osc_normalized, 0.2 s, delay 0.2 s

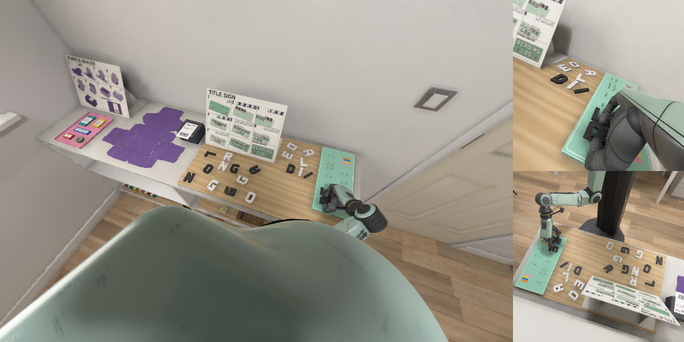R 516 -4 44, -10 26 -96, 93 36 0, 20, tips 22 29 129, 23 82 130, 8 54 77, -14 51 68. Base. Head 41 58. Camera 82 45 791, 40 34 -85, 65 -76 0

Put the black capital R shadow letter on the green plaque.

[0.000, 0.000, 0.000, 0.000, 0.000, 0.000, 0.71, 0.000, 0.000, 0.000, 0.000, 0.000, 0.000, 0.000, 0.000, 0.000, 0.000, 0.000, 0.000, 0.000, 0.000, 0.000, 0.000, 0.000]
